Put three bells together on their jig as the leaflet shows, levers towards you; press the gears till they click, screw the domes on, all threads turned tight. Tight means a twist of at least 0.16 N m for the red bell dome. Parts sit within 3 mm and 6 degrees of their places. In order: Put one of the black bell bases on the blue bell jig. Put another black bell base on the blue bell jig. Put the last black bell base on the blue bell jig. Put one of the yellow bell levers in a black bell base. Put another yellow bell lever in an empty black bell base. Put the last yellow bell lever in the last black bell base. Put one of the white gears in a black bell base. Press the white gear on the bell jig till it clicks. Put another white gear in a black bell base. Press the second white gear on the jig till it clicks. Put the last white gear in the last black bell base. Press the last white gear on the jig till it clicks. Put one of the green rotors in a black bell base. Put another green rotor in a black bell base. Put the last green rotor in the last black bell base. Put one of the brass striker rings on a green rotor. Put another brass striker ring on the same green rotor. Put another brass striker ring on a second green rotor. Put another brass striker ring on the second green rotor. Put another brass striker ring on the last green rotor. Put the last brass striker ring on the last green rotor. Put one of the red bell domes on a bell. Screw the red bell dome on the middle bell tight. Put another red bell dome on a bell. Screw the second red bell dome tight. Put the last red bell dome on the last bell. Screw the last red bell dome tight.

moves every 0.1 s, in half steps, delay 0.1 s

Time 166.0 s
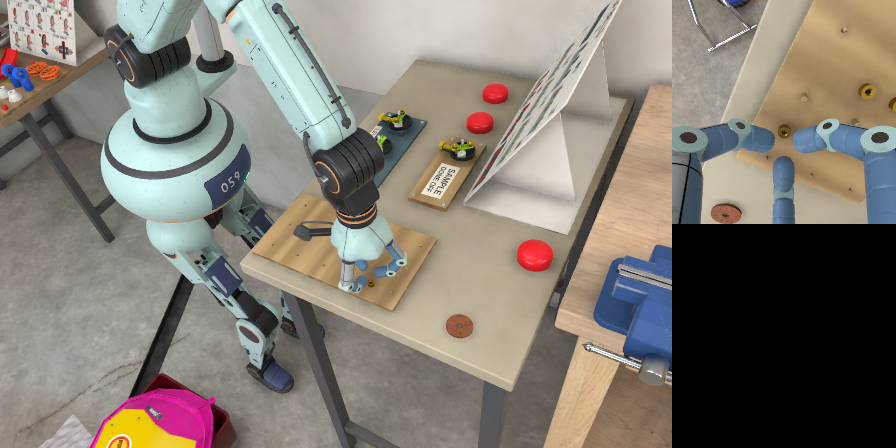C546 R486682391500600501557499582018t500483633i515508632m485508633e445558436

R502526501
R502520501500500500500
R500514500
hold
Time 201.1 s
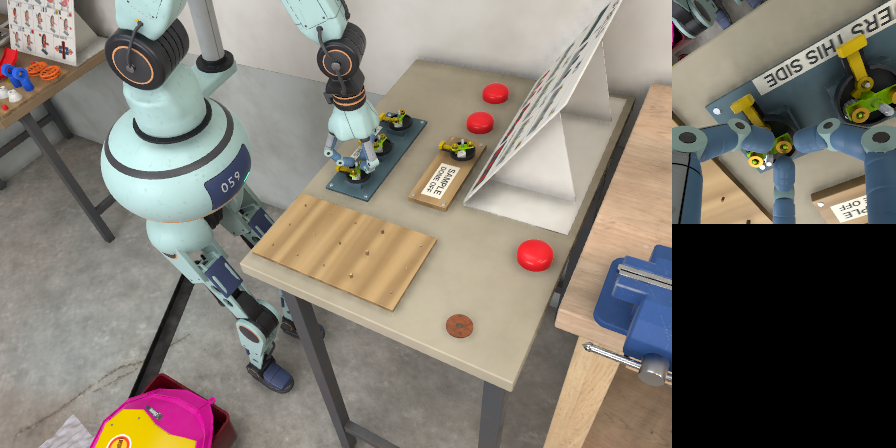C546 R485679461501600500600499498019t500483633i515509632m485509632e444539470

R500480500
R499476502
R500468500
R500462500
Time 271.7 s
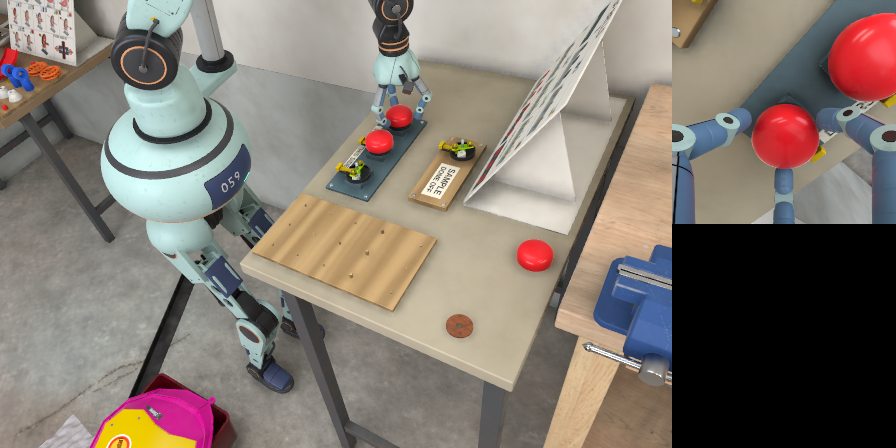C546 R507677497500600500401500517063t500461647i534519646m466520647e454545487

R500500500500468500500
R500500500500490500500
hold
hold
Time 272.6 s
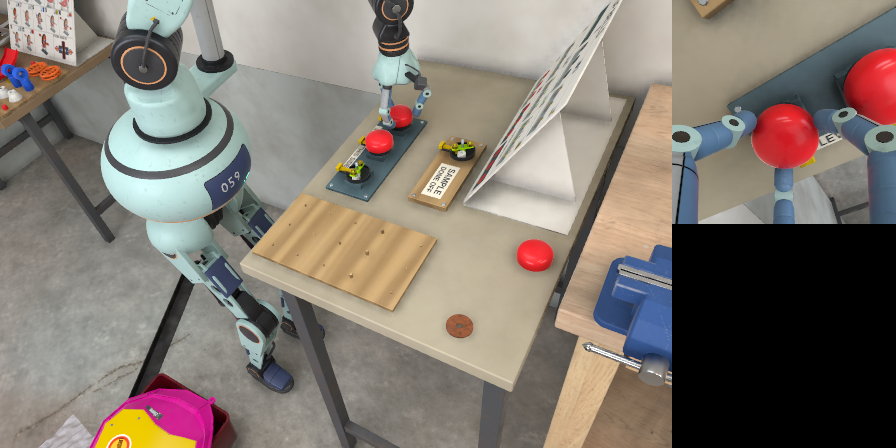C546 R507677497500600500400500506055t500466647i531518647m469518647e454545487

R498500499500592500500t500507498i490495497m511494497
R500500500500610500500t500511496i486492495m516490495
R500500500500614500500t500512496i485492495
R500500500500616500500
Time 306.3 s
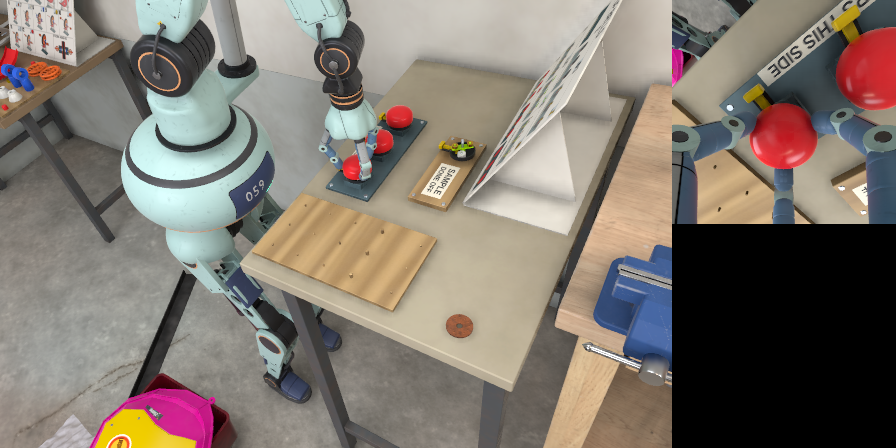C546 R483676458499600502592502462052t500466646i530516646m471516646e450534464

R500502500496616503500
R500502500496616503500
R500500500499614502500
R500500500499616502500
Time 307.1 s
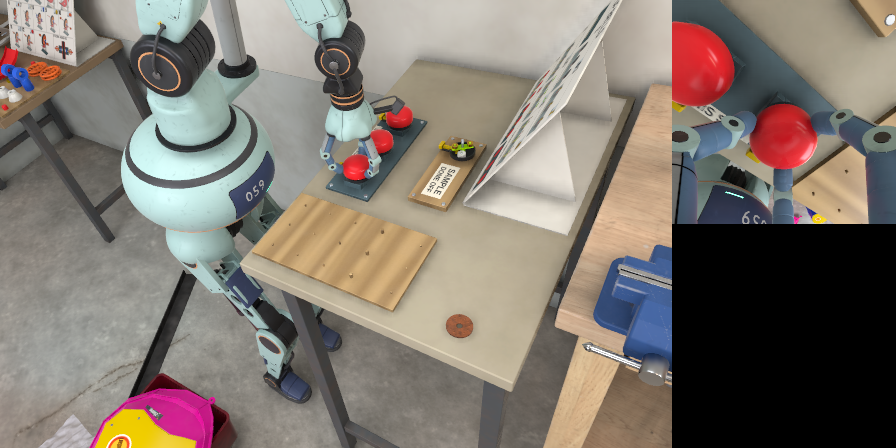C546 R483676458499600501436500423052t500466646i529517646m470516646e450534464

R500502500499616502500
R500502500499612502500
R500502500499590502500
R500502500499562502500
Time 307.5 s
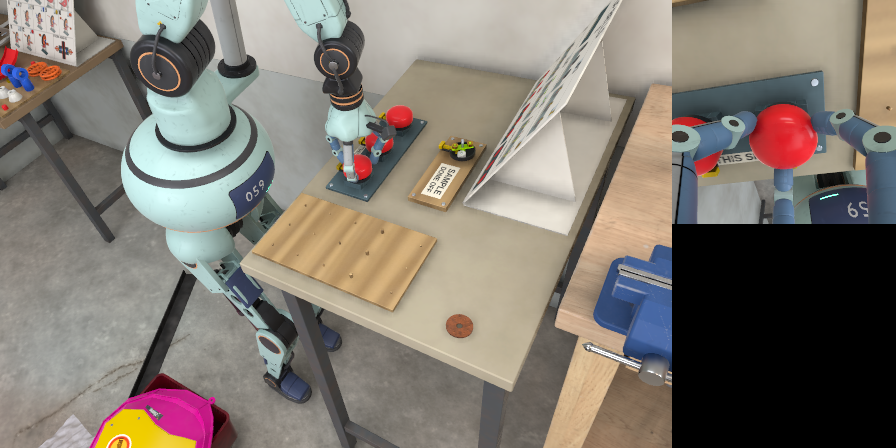C546 R483676458499600502402500482052t500466646i529517646m470517646e450534464

R500502500499534502500
hold
hold
hold
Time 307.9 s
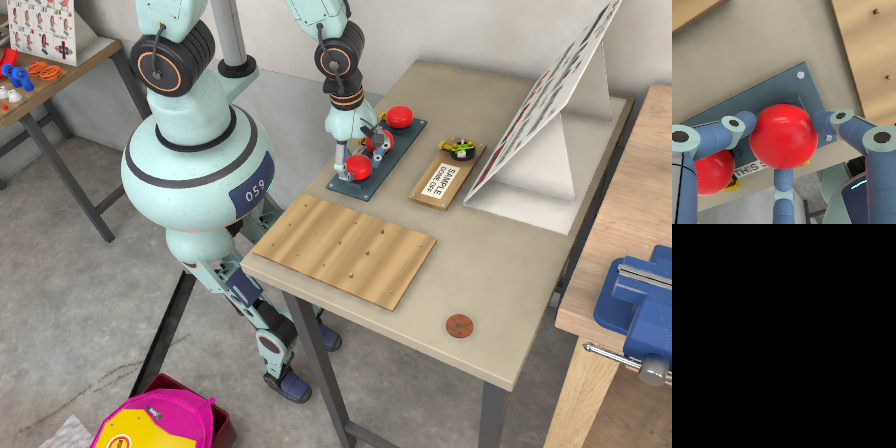C546 R483676458499600502400499497052t500466646i529517646m470517646e450534464

R502502501500498500500t500505498i494496498m507496498
R501502503500496500500t500501500i499500500m501500500
R499502502500494500500t500498500i502501500m498501500
R500502500500484500500t500495500i503502500m496502500
R500500500503446499500i503501500
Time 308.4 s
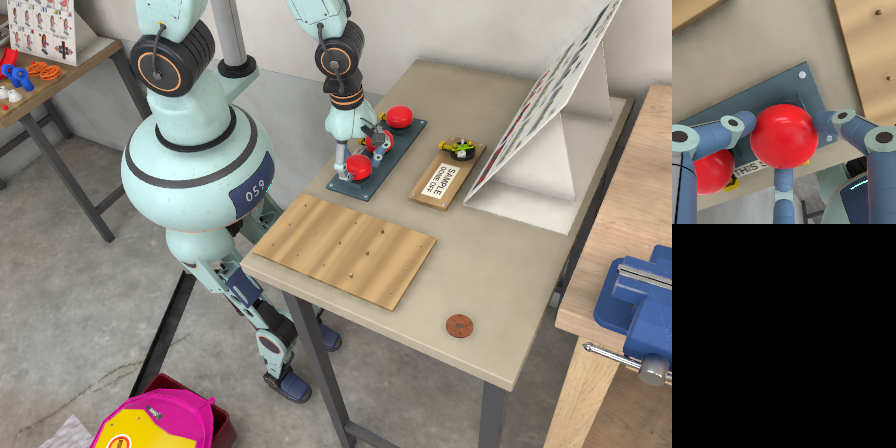C546 R483677458499600501400499493056t500464646i531518646m468518647e450534464

R500500500503408499500
R500500500501390498500i502501500
R500500500502386496500
R500500500504388497500t500499501
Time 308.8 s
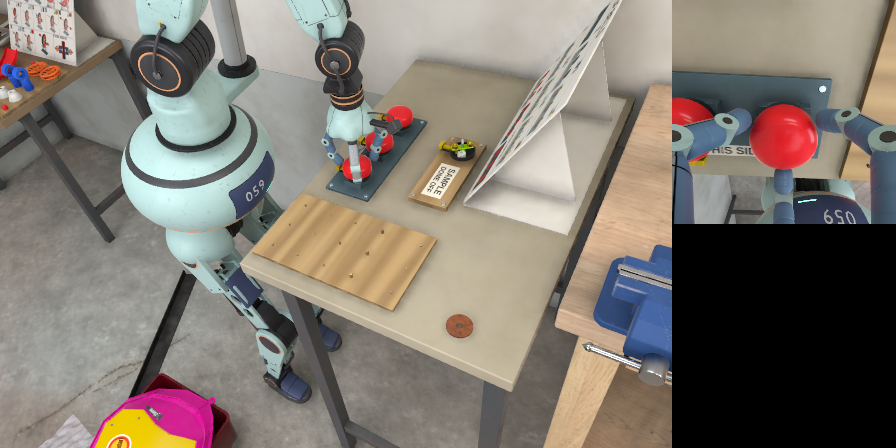C546 R483677458499600501435501424062t500461646i534520646m466519647e450534464

R500500500503386499500
R500500500503388499500
R500500500501388498500m500501500
R500500500501388498500
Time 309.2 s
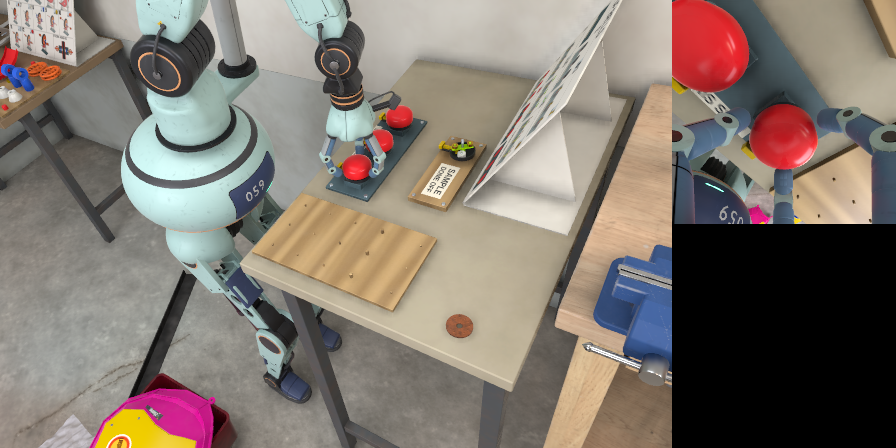C546 R483677458499600502504502400063t500460647i534520646m466519647e450534464

R500500500503388499500
R500500500503388499500
R500500500504386497500
R500500500504388497500
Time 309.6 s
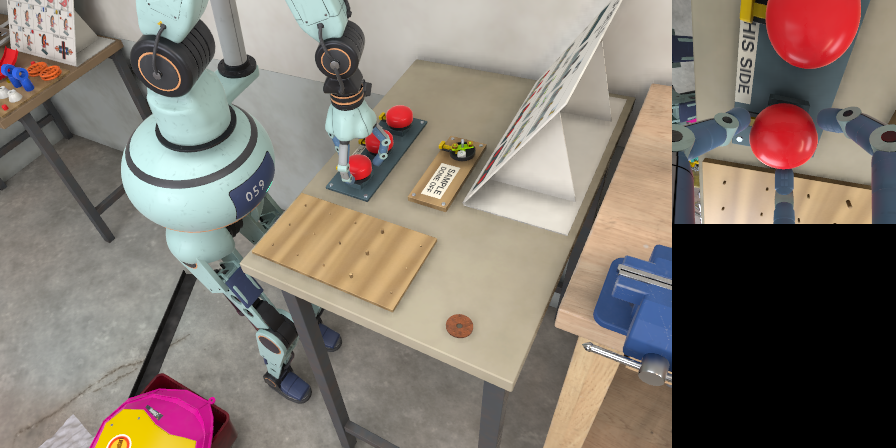C546 R483677458499600502585502447064t500460647i534520646m466520647e450534464

R500500500501388498500
R500500500501386498500
R500500500503386499500
R500500500503388499500
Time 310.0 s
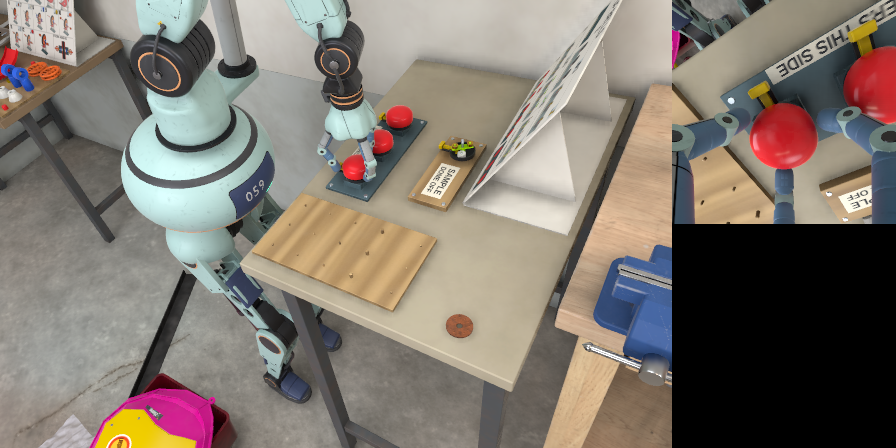C546 R483677458499600502596501529064t500460647i534520646m466520647e450534464

R500500500501388498500
R500500500502386496500
R500500500504386497500
R500500500503388499500
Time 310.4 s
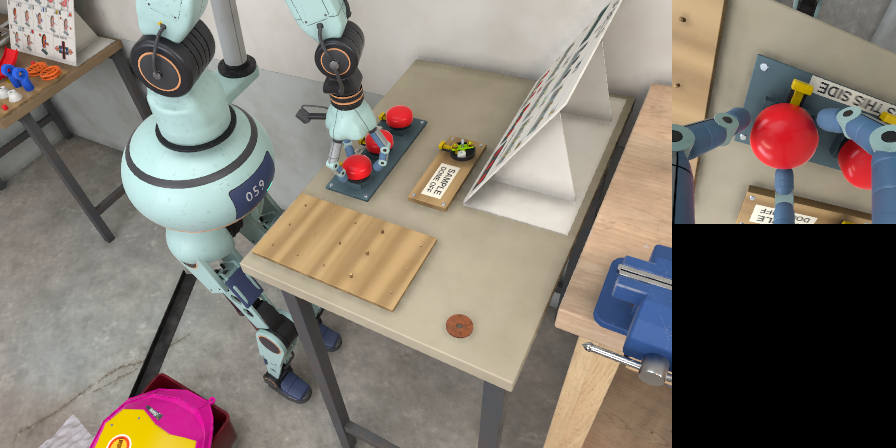C546 R483677458499600502550499587064t500460647i534520646m466520647e450534464

R500500500501388498500
R500500500501388498500
R500500500501386498500
R500500500502386496500
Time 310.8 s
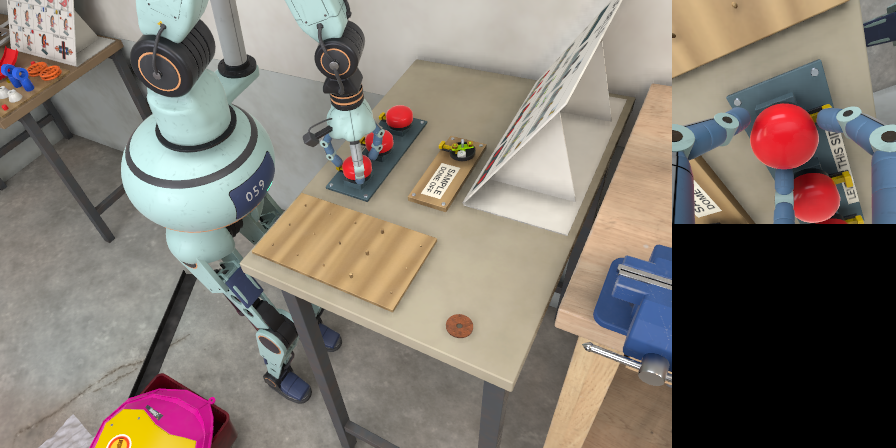C546 R483677458499600502468498595064t500460647i534520646m466520647e450534464

R500500500504390497500
R500500500503414499500
R500500500500440500500
R500500500500466500500
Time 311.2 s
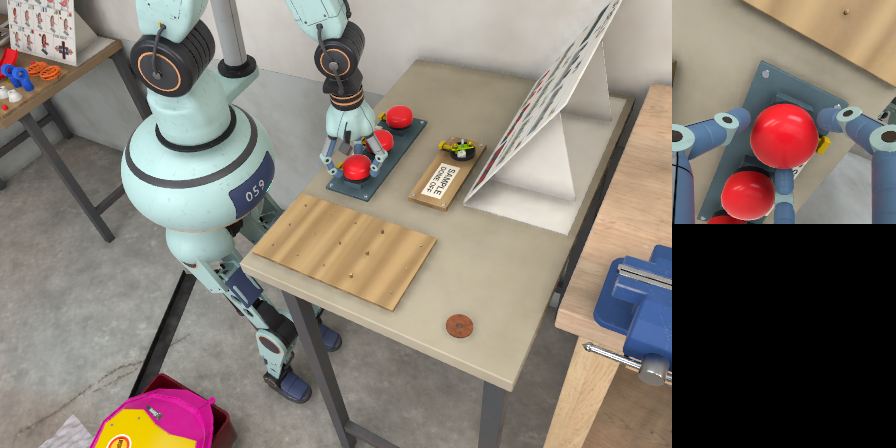C546 R483677458499600502413498549064t500460647i534520646m466520647e450534464

hold
hold
hold
hold
hold
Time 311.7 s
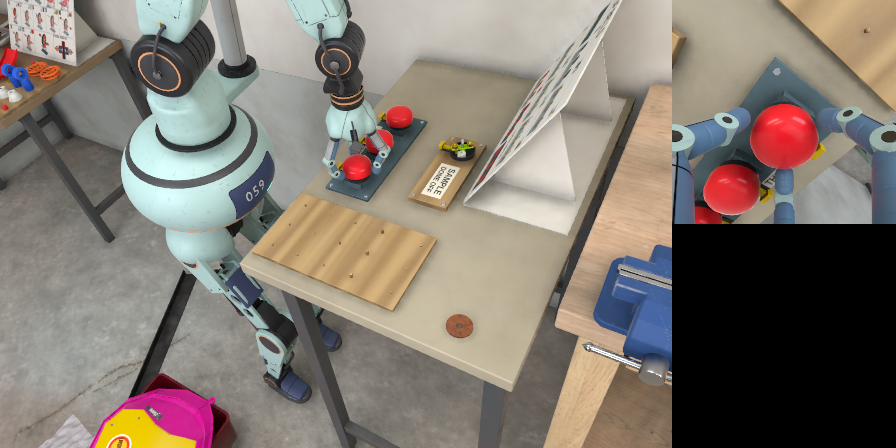C546 R483677458498600502409498540064t500460647i534520646m466520647e450534464

R502500501
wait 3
Rt500506500i496497500m504497500
R498500499500502500500
R498500499500506500500t500506500m504497500
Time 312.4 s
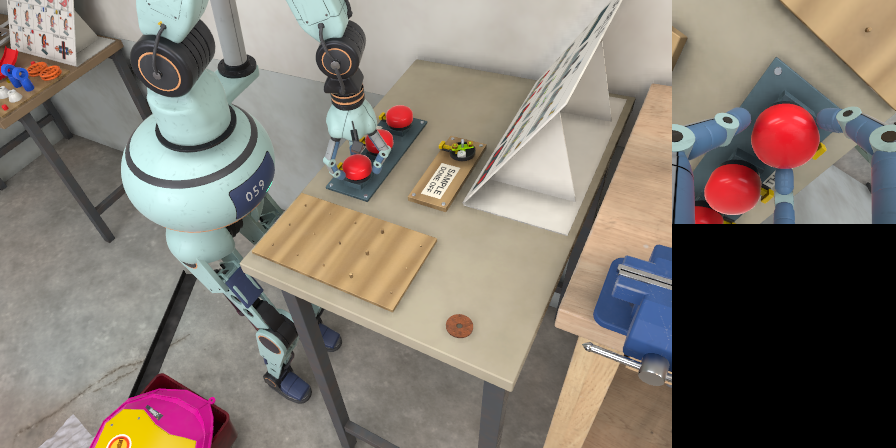C546 R483677458498600502409498541057t500464647i532518646m468518647e450534464

R500500500500514500500t500506500i496498500m505497500
R500500500498552499500t500503499m503498499
R500500500497592501500t500507497i491495497m508495497
R500500500499610502500t500511496i486492495m513492495
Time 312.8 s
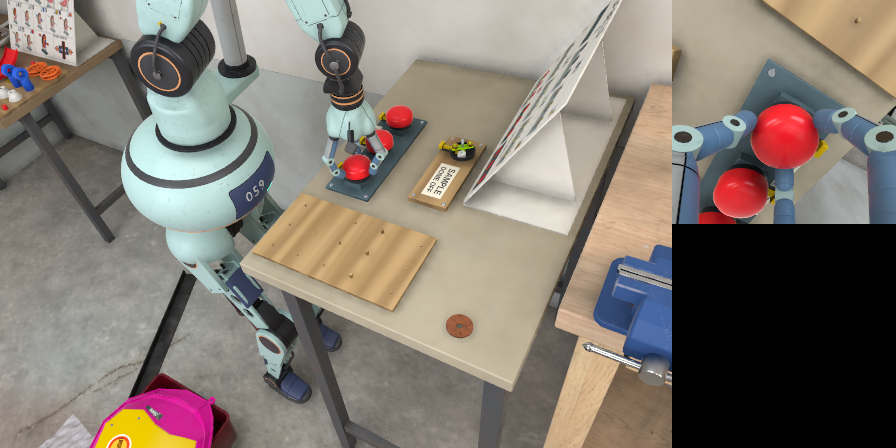C546 R483677458499600502424498565054t500466647i531518647m470518647e450534464

R500500500499614502500t500512496i485492495m514491495
R500500500498614504500m513492496
R500500500498614504500
R500500500496612503500
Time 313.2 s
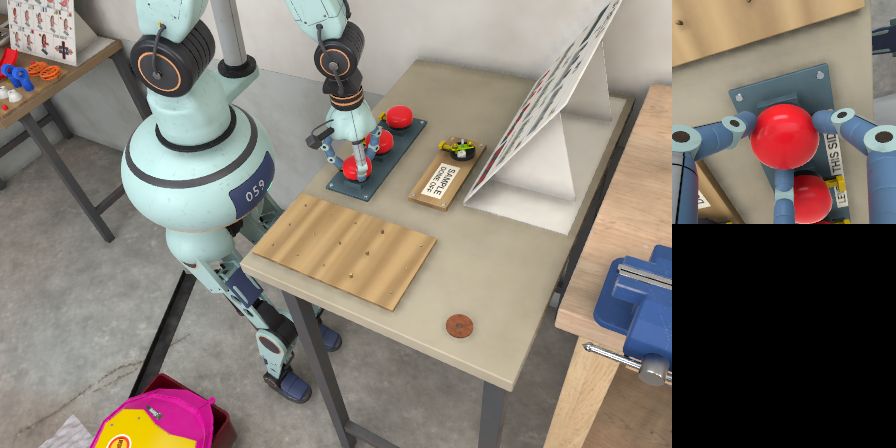C546 R483677458499600502511498599052t500467646i530517646m471517646e450534464

R500500500497614501500
R500500500499614502500
R500500500499614502500
R500500500498614504500
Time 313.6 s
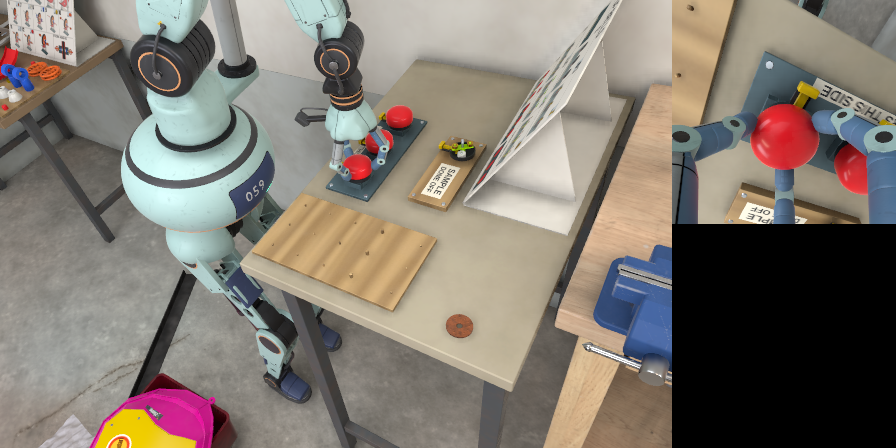C546 R483677458499600502582500557052t500467646i530517646m471517646e450534464

R500500500498614504500
R500500500499612502500
R500500500497612501500
R500500500496614503500
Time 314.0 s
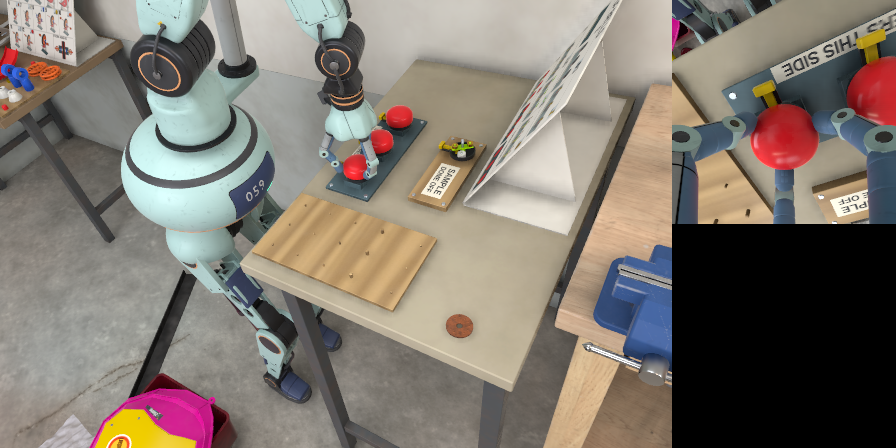C546 R483677458499600502599501485052t500467646i530517646m471517646e450534464

R500500500498616504500
R500500500499614502500
R500500500497612501500
R500500500497614501500
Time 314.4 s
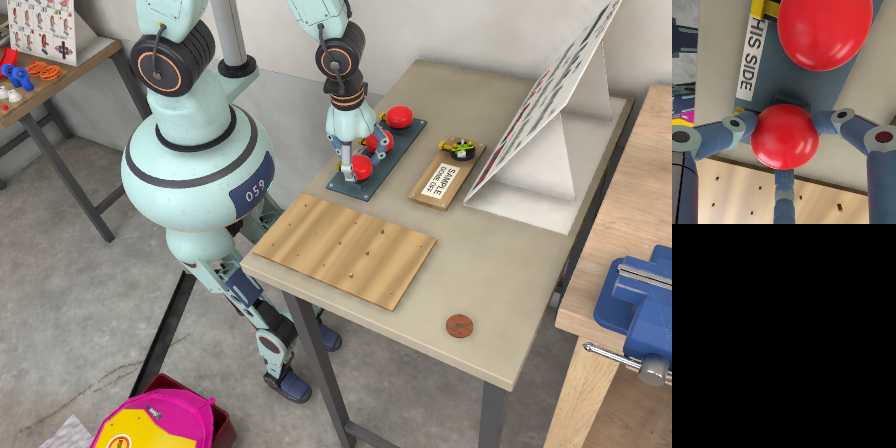C546 R483677458499600502553502415052t500467646i530517646m471517646e450534464

R500500500499614502500
R500500500499614502500
R500500500497614501500
R500500500497614501500
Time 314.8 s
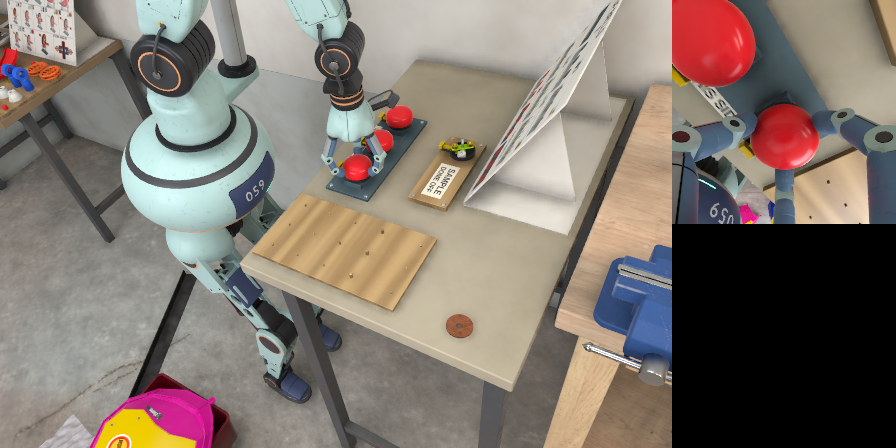C546 R483677458499600502470501405052t500467646i530517646m471517646e450534464

R500500500499614502500
R500500500499614502500t500511497m512491496
R500500500498608504500
R500500500498588504500
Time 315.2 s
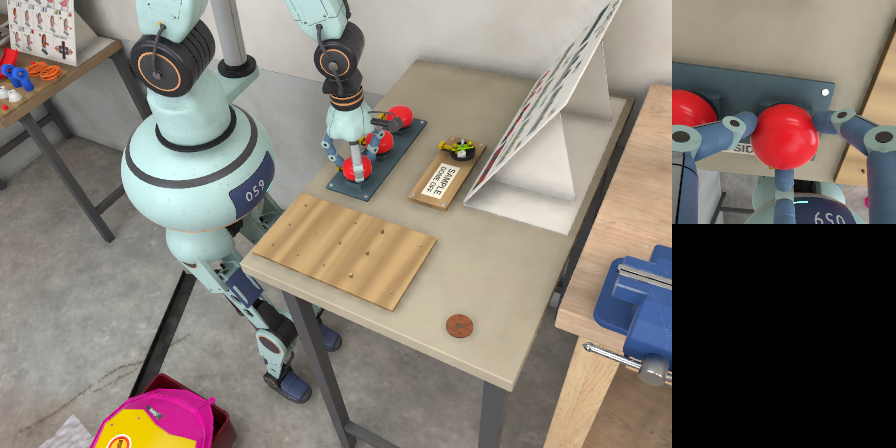C546 R483677458499600502405499470052t500467646i530517646m471517646e450534464

R500500500497564501500
R500500500498534499500
R500500500500512500500
hold
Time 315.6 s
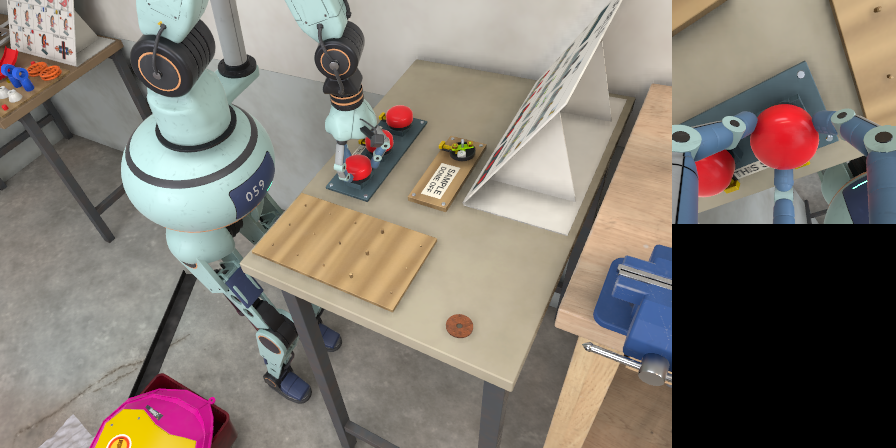C546 R483677458499600502400499500052t500466646i530517646m470517646e450534464

hold
R500498500500498500500t500506499i493496498m507496498
Rt500499500i500499500m501500500
R502500501500496500500t500498500i502501500m498501500
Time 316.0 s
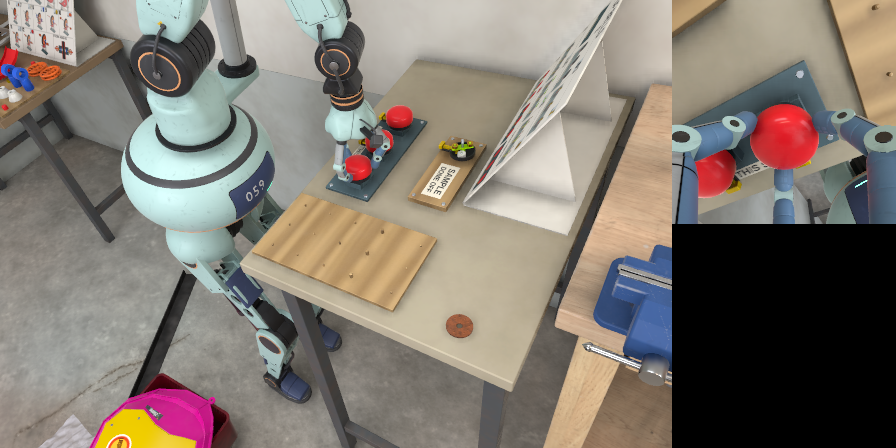C546 R483677458499600502400499499053t500466647i530518646m470517646e450534464

R502500501500484500500t500496500i503502500m497502500
R500500500501446498500i503502500m497502500
R500500500501408498500
R500500500501390498500t500498500m498501500
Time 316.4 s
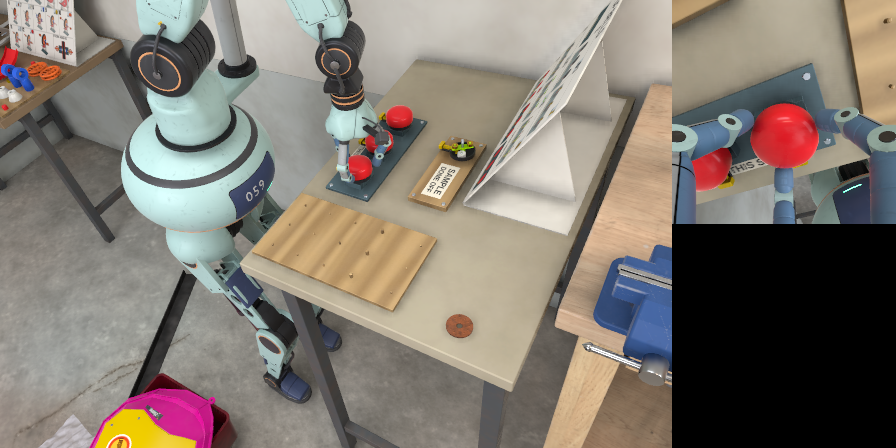C546 R483677458499600502404500471060t500462647i533519647m467519646e450534464

R500500500503388499500
R500500500503386499500
R500500500504388497500
R500500500504388497500
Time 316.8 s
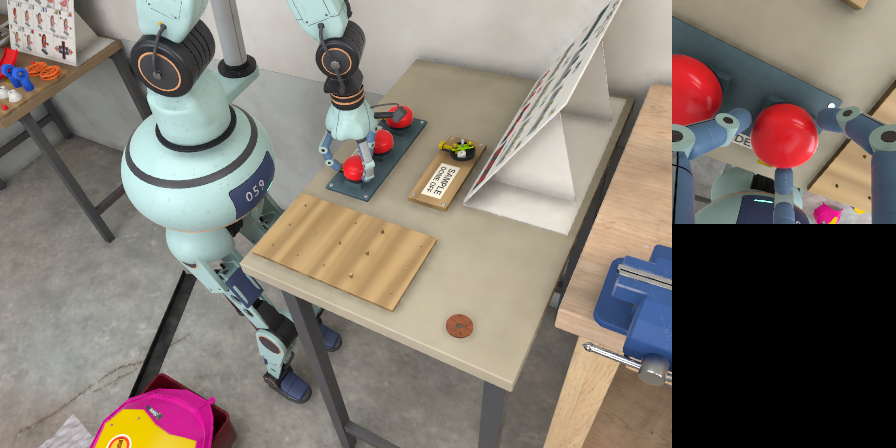C546 R483677459499600502459501409063t500461647i534520647m466520646e450534464

R500500500501386498500
R500500500501384498500
R500498500503386499500
R499498497503388499500
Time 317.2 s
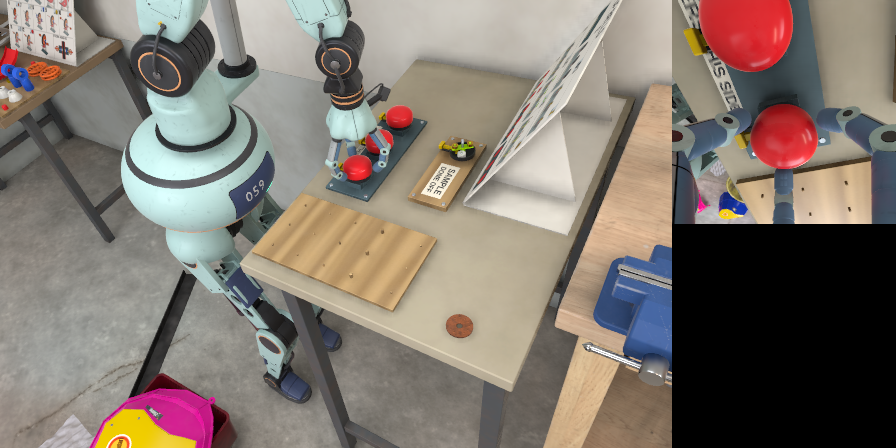C546 R483677459499600501544502410063t500460647i534520647m466520646e450534464

R500500500504388497500
R500500500504388497500
R500500500501386498500
R500500500501386498500
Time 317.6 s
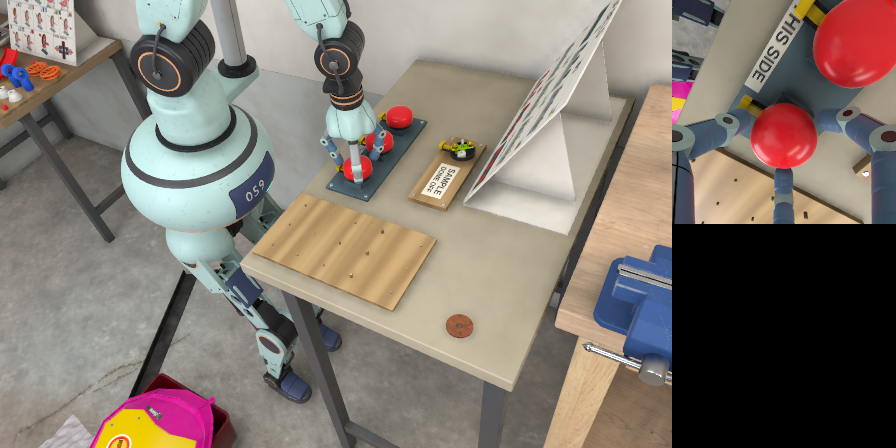C546 R483676458499600502597502474063t500460647i534520647m466520646e450534464

R500500500503388499500
R500500500503388499500
R500500500501388498500
R500500500502388496500
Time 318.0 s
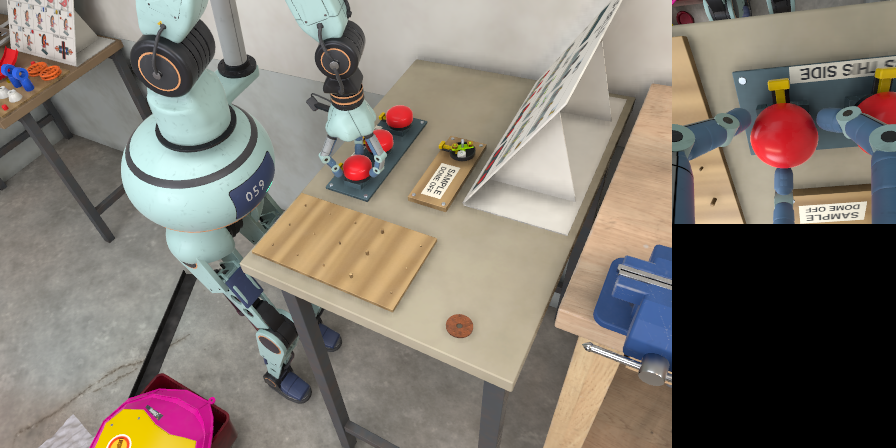C546 R483677458499600502576500565063t500460647i534520647m466520646e450534464

R500500500504386497500
R500500500501386498500
R500500500501388498500
R500498500501386498500
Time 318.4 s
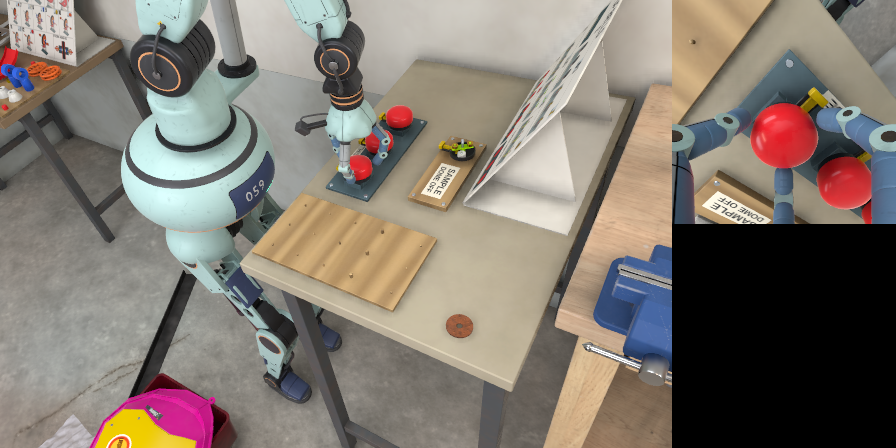C546 R483677458499600502500498600063t500460647i534520647m466520646e450534464

R500498500501388498500
R500500500503388499500
R500500500503392499500
R500500500501412498500
